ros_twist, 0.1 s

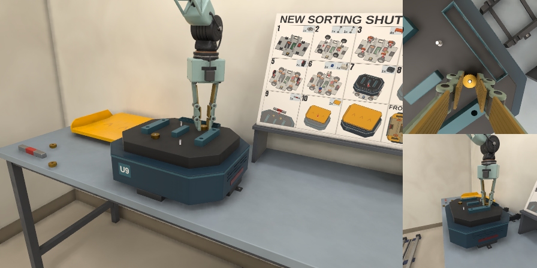R 949 -52 186, 0 0 -100, 68 -73 0, 27. Base. Camera 52 -495 510, 84 42 -34, 46 -89 3

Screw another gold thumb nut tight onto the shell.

twist: {linear: {x: -0.004, y: 0.002, z: 0.004}, angular: {x: 0.00, y: 0.00, z: 0.00}}
gripper: {position: 0.013}
cmd_vel: {linear: {x: 0.000, y: 0.000}, angular: {z: 0.00}}
